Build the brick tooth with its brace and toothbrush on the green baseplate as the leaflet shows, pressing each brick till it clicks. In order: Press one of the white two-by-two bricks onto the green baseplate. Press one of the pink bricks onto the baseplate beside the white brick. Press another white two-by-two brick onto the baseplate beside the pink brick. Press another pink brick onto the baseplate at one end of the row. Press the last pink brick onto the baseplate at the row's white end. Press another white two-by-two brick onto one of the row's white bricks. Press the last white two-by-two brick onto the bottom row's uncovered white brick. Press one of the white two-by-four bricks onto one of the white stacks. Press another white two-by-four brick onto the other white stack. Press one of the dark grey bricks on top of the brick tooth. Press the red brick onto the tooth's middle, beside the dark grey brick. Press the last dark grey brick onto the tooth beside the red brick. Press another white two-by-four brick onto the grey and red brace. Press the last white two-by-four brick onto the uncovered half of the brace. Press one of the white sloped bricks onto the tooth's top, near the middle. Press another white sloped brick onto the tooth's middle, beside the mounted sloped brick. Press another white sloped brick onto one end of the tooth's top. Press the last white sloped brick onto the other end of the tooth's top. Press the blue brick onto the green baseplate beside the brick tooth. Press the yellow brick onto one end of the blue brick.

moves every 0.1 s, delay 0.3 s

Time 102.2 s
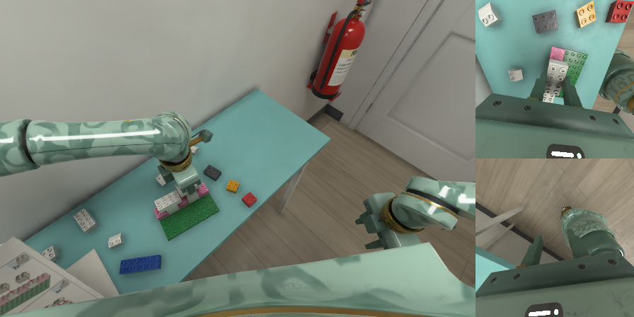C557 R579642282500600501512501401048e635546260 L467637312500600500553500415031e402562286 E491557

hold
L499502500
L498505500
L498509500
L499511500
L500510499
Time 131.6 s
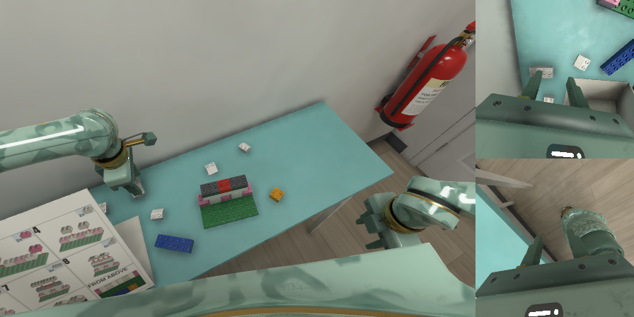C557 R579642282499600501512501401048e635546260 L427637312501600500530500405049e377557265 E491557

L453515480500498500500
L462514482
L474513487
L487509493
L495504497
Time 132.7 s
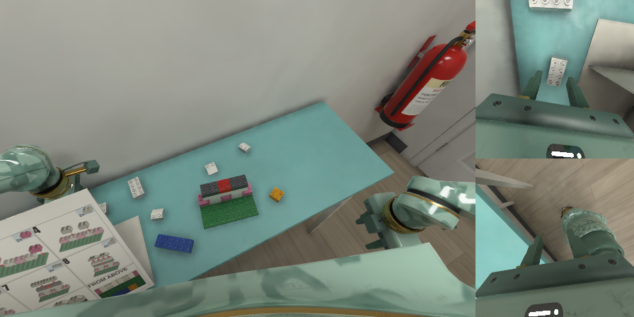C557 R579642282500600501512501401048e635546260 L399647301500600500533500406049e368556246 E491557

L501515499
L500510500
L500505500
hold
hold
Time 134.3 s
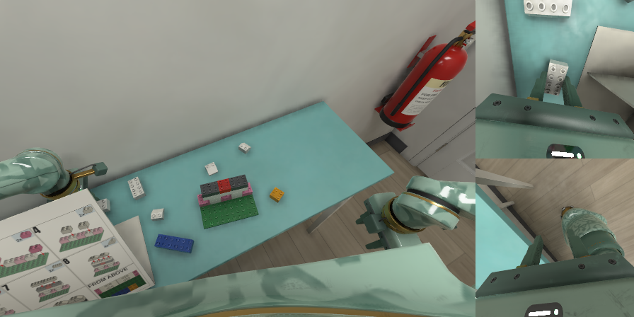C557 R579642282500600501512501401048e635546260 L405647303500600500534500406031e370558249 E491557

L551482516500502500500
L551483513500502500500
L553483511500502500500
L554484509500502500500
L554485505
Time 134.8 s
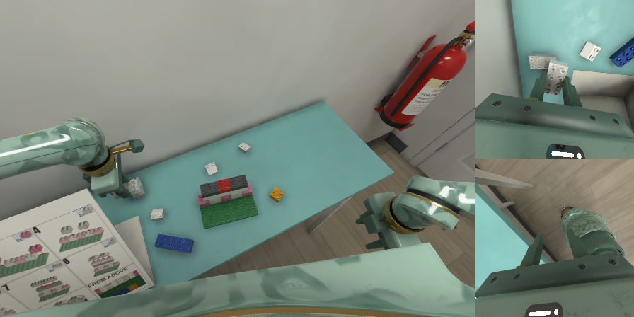C557 R579642282500600501512501401048e635546260 L430638312500600500530500405031e379558267 E491557

L554485502500502499500
L555487499500502499500
L554490497500502499500
L551496494500502500500
L546500493
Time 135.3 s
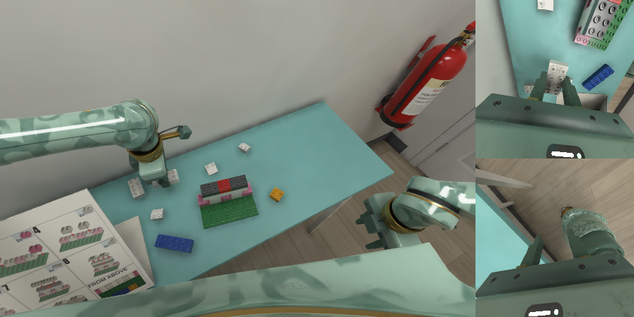C557 R579642282500600501512501401048e635546260 L458630314500600500527500404031e395558283 E491557

L537503493
L529504493500501499500
L519504495
L511504497
L505503498
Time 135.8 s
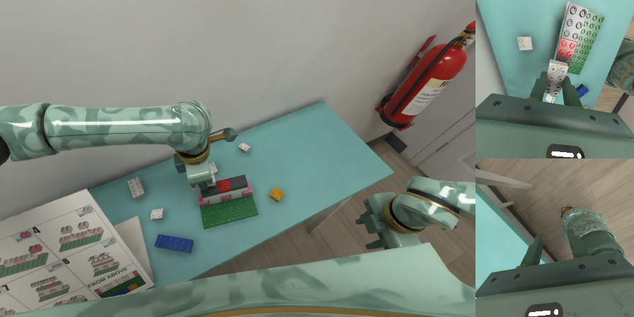C557 R579642282500600501512501401048e635546260 L479630311499600500525500403031e410558291 E491557

L502501499
hold
hold
L499502500
L499505501
L499506500
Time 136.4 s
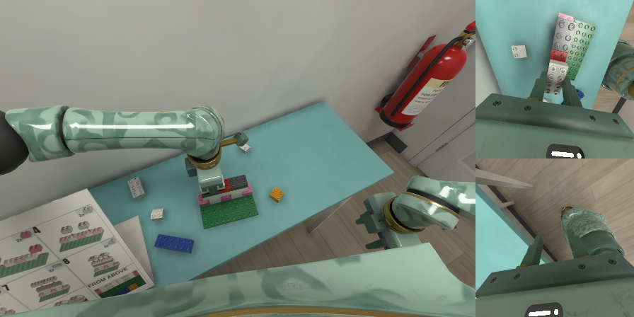C557 R579642282500600501512501401048e635546260 L483631310500600500525500403031e415560293 E491557

L500505500
L500509500
L500514500
L500514500
hold
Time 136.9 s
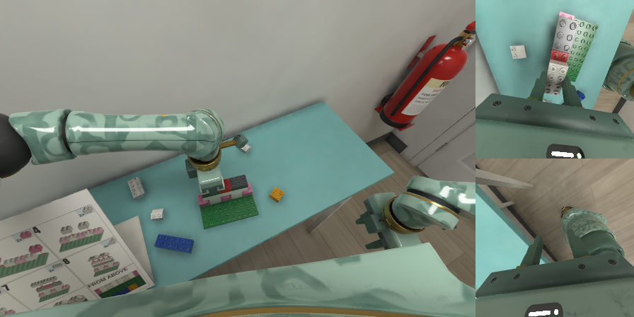C557 R579642282500600501512501401048e635546260 L483633311500600500525500403031e415562292 E491557

L499506500
L499502499
L500501499
hold
hold
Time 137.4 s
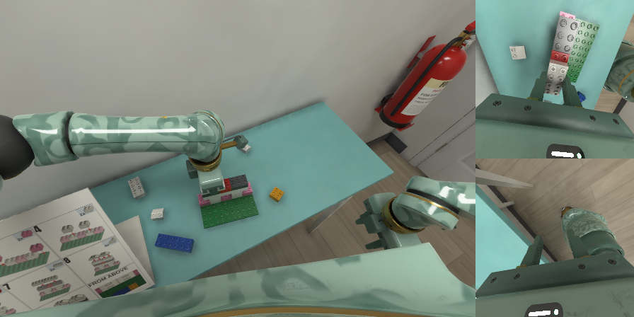C557 R579642282500600501512501401048e635546260 L483634311500600500525500403031e415562293 E491557

hold
L500501500500500500518
hold
hold
hold
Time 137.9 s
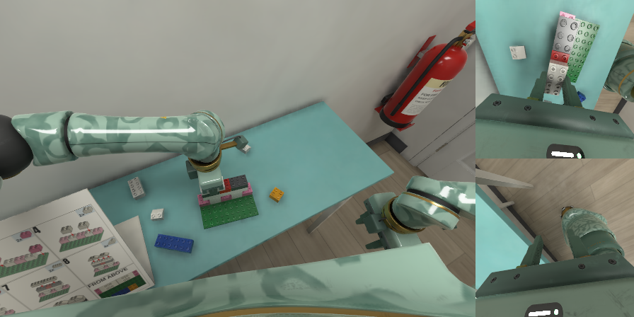C557 R579642282500600501512501401048e635546260 L483634311500600500525500403039e415562292 E491557

L499497499
L499486499
L496474500500497500500
L483476502500485500500
L469486504500472500500
L461494505500465500500
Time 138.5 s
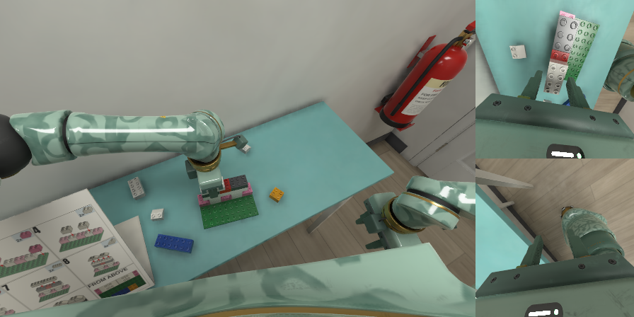C557 R579642282500600501512501401048e635546260 L483631310500600500525500403049e414559293 E491557

L460498505500464499500
L460504505500464500500
L460510504500464500500
L460514504500465500500
L459516505500465500500
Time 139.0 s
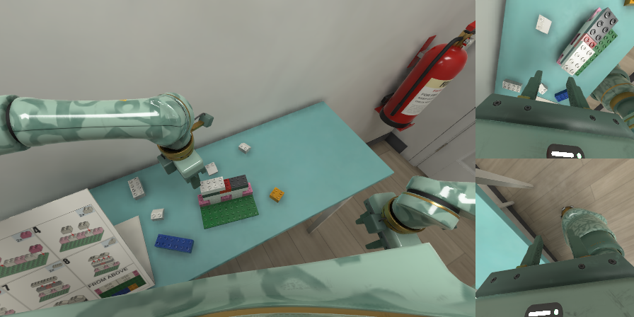C557 R579642282499600501512501401048e635546260 L466626313501600501571500430049e398553287 E491557

L459517505500464500500
L460518504500464500500
L460519504500465500500
L460520505500465500500
L463521504500468500500
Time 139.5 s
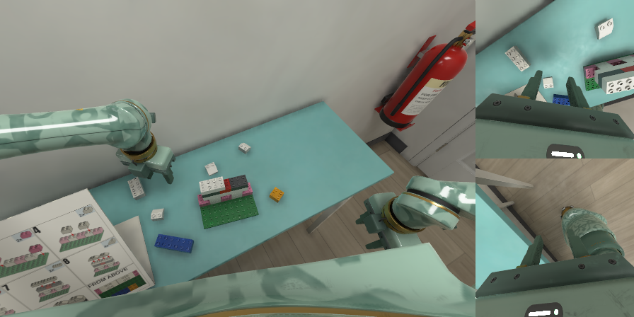C557 R579642282500600501512501401048e635546260 L445634315500600500599500488049e387555277 E491557

L468520503500472500500
L477517502500479500500
L486513502501487500500
L494508501501494500500
hold
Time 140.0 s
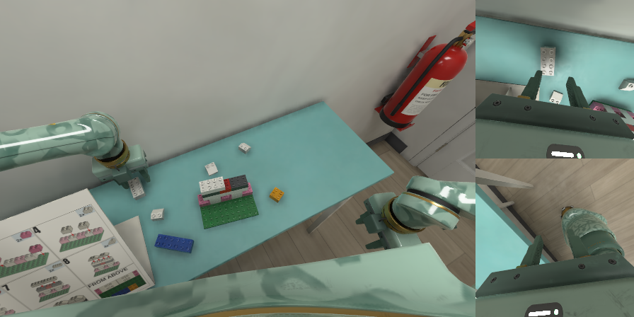C557 R579642282500600501512501401048e635546260 L426644318500600500590500543049e382558270 E491557

L500500500
hold
L500501500
L499507500
L499514501500501500500
L499517501
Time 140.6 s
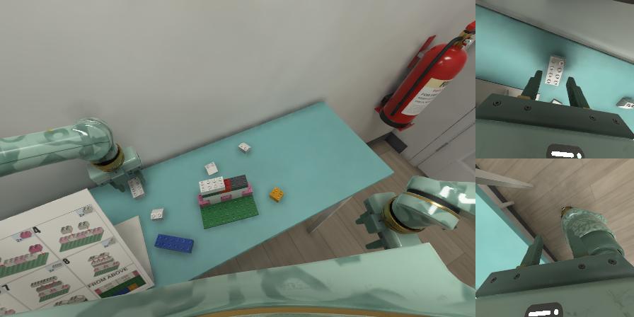C557 R579642282500600501512501401048e635546260 L424647318500600500586500551049e381559269 E491557

L500515500
L500510500
L500505500500500500460
L500502500500500500460
L500501500500500500460
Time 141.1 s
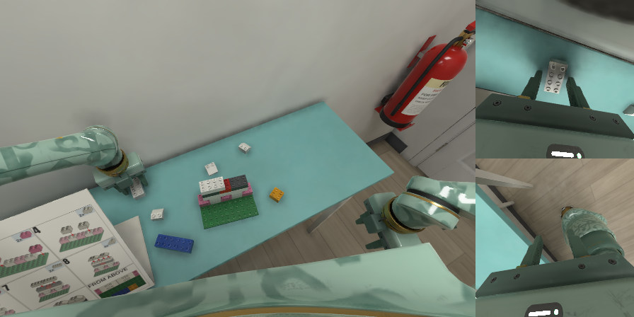C557 R579642282500600501512501401048e635546260 L424654318500600500587500550049e384563270 E491557

L500500500500500500490
L501498499500501500490
L504488499500503500490
L510476499500507500500
L524469499500517500500
L538467498500526500500
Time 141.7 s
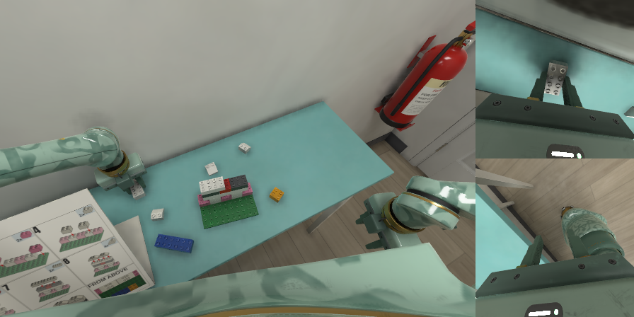C557 R579642282500600501512501401048e635546260 L424654318500600500587500549031e383563270 E491557

L547468498500532500500
L550470498500534501500
L550472497499535501500
L550473497499534500500
L550473497499535500500
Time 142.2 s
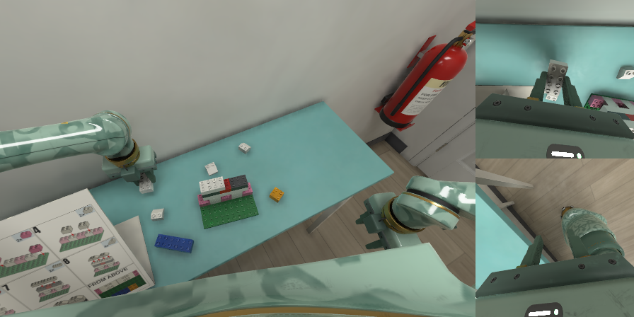C557 R579642282500600501512501401048e635546260 L441639318500600501599500510031e388557278 E491557

L549476497500534500500
L550483496500535500500
L550492497500534500500
L549498497500533500500
L546501497500532500500
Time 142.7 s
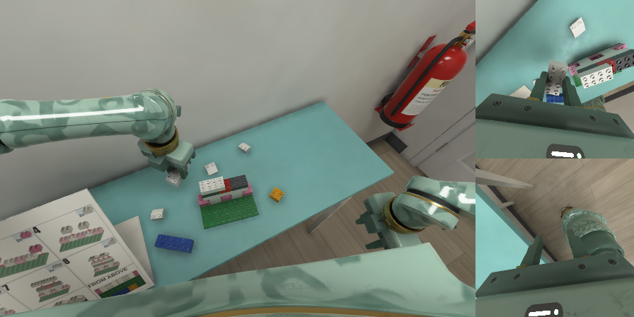C557 R579642282500600501512501401048e635546260 L467625316500600500586501450031e404553290 E491557

L541502497500529500500
L535502498500525500500
L528503498500520499500
L522503499500515499500
L515503499501510500500
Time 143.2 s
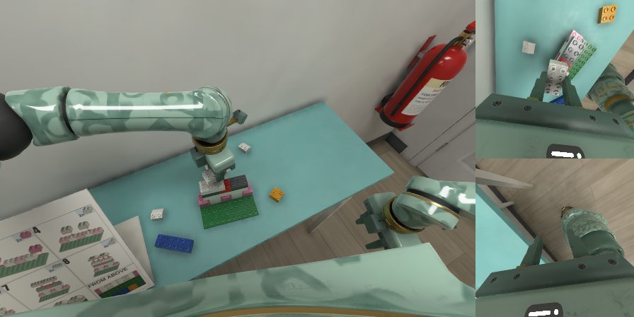C557 R579642282500600501512501401048e635546260 L488625315499600500549500413031e420555296 E491557

L509503499501506500500
L504503499500503500500
hold
hold
hold
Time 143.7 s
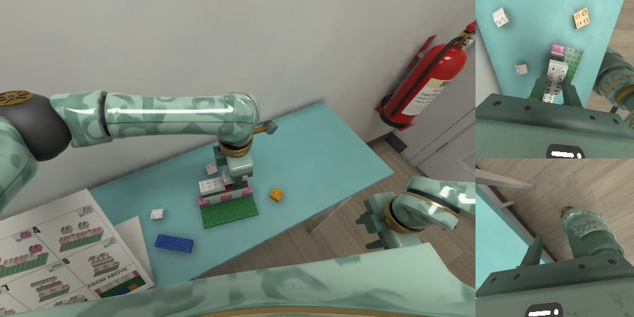C557 R579642282500600501512501401048e635546260 L499627314500600500525500403031e430559297 E491557

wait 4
L499502500
L498505501
L498509501
L499511501
L499510499
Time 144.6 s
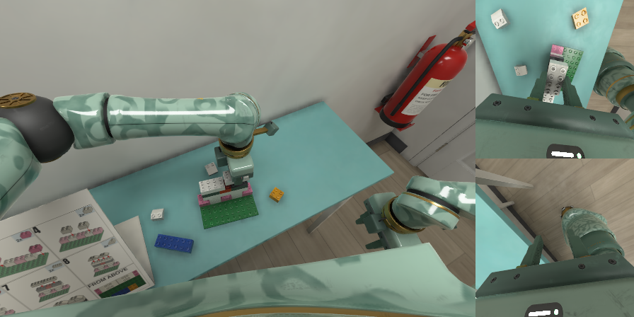C557 R579642282500600501512501401048e635546260 L499628314500600500525500403031e430559297 E491557

L500508499
L499506500
L499505500
L500509500
L500514499
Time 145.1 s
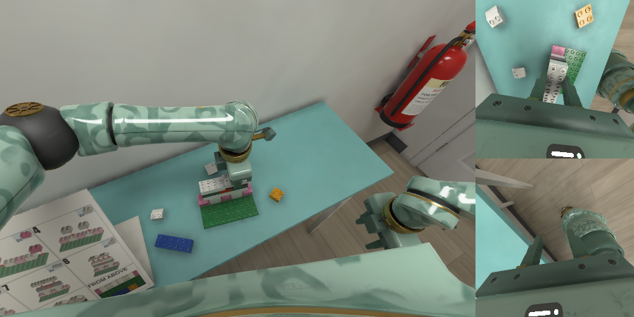C557 R579642282500600501512501401048e635546260 L499633315500600500525500403031e430562296 E491557

L500514499
hold
L500506499
L500502499
L500501499
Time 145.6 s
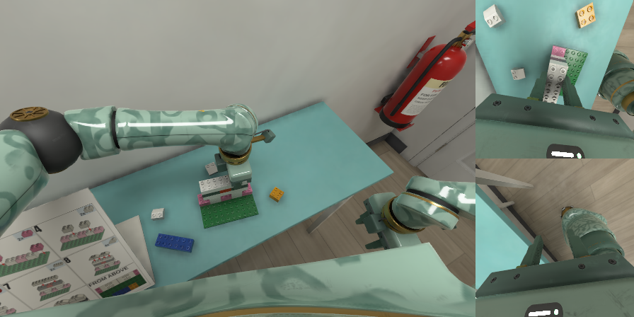C557 R579642282500600501512501401048e635546261 L499634315500600501525501403031e431564296 E491557

hold
hold
L500501499500500500518
hold
hold
hold
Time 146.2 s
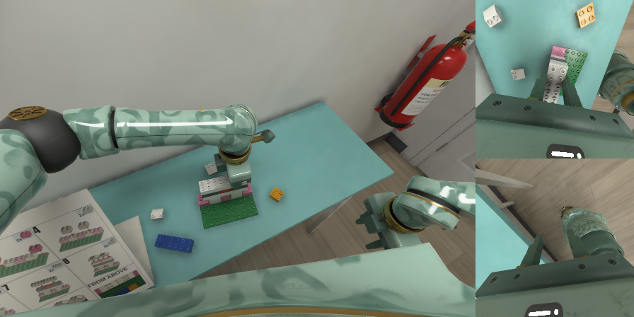C557 R579642282500600501512501401048e635546260 L498634315500600501525501403032e430563296 E491557

L499491500
L498478500
L485473500500495500500
L463477499499488501500
L446483498499482501500
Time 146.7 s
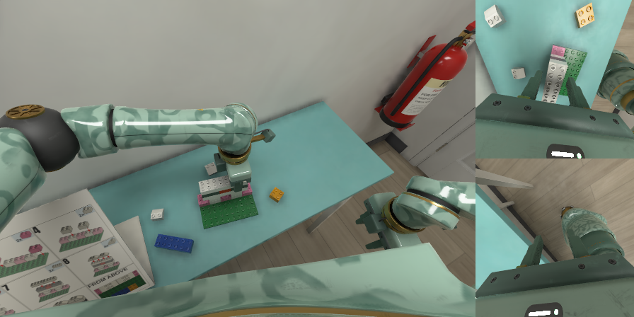C557 R579642282500600501512501401048e635546260 L498631315500600501525501403049e429561296 E491557

L439486497499480501500
L438488496499480501500
L440489495499480502500
L440490493498479502500
L439490492498479502500
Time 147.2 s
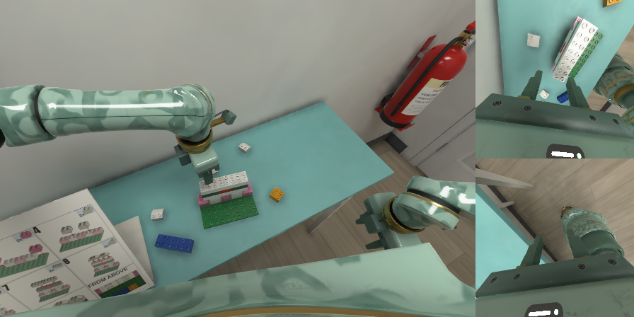C557 R579642282499600501512501401048e635546260 L473621314499600500552500414049e406552291 E491557

L438491491499479501500
L438494489498479501500
L438497487498479501500
L439500487498479501500
L440501485498479501500
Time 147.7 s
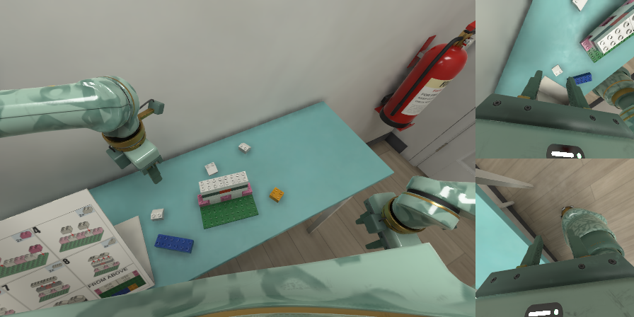C557 R579642282499600501512501401048e635546260 L442617310498600497579500439049e382545275 E491557

L441501484498479501500
L441502483498480501500
L442502482498480501500
L441502481498479501500
L442502480499479501500
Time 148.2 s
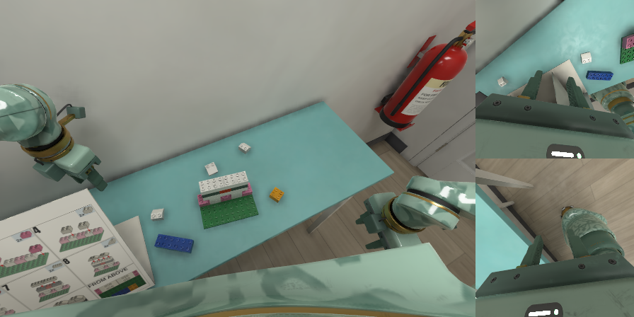C557 R579642282499600501512501401048e635546260 L411617302499600493596499473049e368543252 E491557

L443503478499480501500
L443503477498480500500
L445503477498480500500
L446505476498480500500
L455517479499483501500
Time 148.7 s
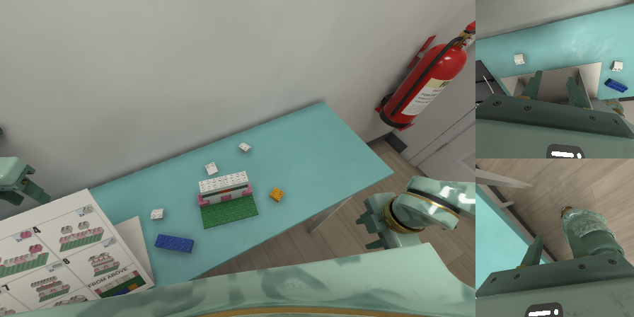C557 R579642282499600501512501401048e635546260 L383618293501600491600499506049e363541234 E491557

L469538485499488501500
L480551491500493500500
L485552494500495500500
L488543495500496501500
L493531496500497501500
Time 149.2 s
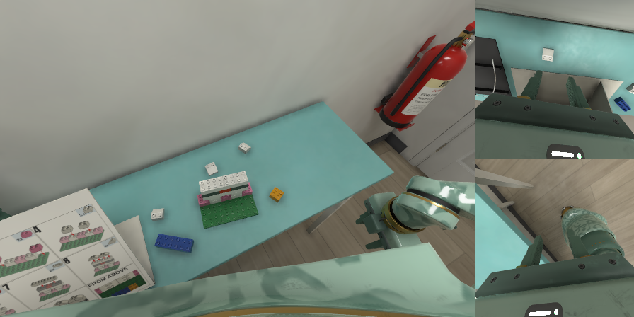C557 R579642282500600501512501401048e635546260 L360632283505599489593499536049e362543225 E491557

L497519498
L499508499
L500502500501500500500
hold
hold
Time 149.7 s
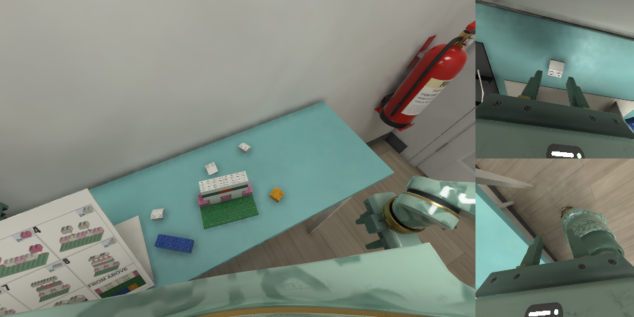C557 R579642282500600501512501401048e635546260 L356647281505599489592500540049e363548231 E491557

L501507500
L501515501
L501518501e502505513
L500515501e502504512
L500509500e501504507
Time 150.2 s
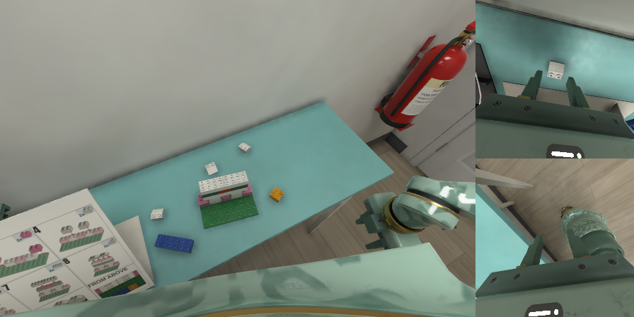C557 R579642282500600501512501401048e635546260 L356649281505599489592500540049e363548231 E491557

L501505499500499500460e501503502
L500502499500499500460
L500500500500500500463
hold
L501497500
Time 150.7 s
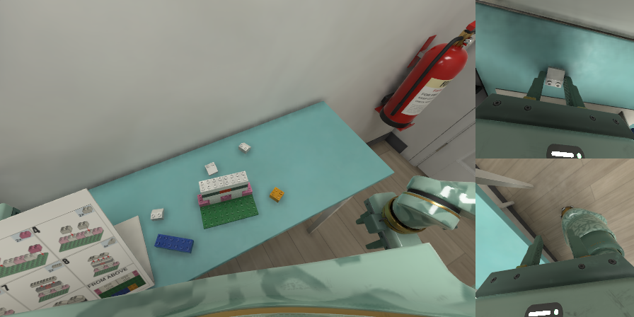C557 R579641282500600501512501401048e635546260 L356654281505599489591500540030e364550235 E491557

L503485501500501500500
L507470503500503500500
L514455507500506500500
L521446510500508500500
L525443512499510500500
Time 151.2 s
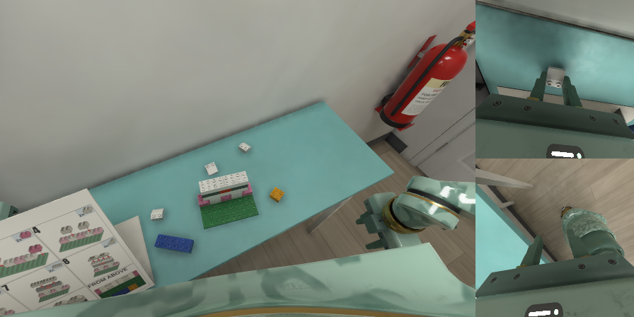C557 R579641282500600501512501401048e635546260 L358649282505599489592500539031e363548232 E491557

L528445513499511500500
L536457516499515500500
L544474519499518499500
L553487522499521500500
L558494523499523500500e506501539
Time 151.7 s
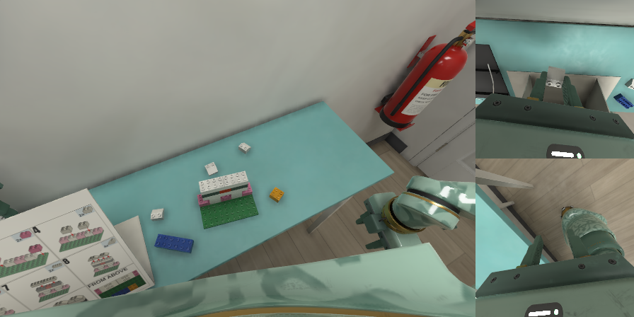C557 R579642282500600501512501401048e635546260 L371622288502599489598500520031e362541227 E491557

L560497522500524500500e509501543
L561498521500524499500
L561498518500523499500
L562498517500523499500
L562499516500524500500
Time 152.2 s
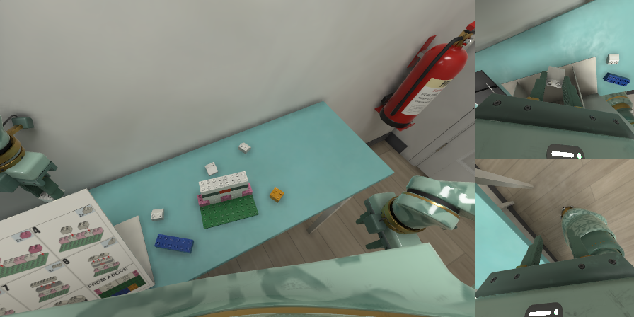C557 R579642282500600501512501401048e635546260 L401618299497599488598500480031e366542247 E491557

L562500514500524500500
L563500512501523500500
L563502511501523499500
L563504509500523499500
L563507508500523499500
